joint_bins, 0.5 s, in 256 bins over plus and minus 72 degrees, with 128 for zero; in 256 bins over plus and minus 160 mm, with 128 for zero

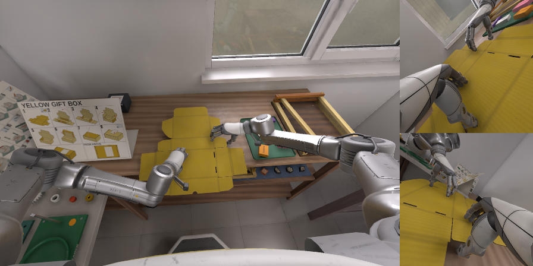R joints 42 49 -76 72 -24 36 71, 604 -148 33, 9 39 -92, 20 89 40, 69, tips 12 8 134, 25 93 135, 6 93 135, -11 95 131. L joints 48 40 -104 116 -14 -71 99, 486 54 20, 23 0 -97, -91 36 -21, 86, tips 10 0 134, 24 -103 137, 6 -101 135, -11 -105 131. Torso joints 810. Base. Camera 125 -6 703, 63 -5 -78, -8 -100 0

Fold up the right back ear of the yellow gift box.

148 131 109 141 116 112 155 132 129 140 128 128 121 128 128 125 128 128 123 128 131 129 130 130 140 133 125 216 128 138 127 128 123 127 128 125 128 128 128 128 128 128 128 128
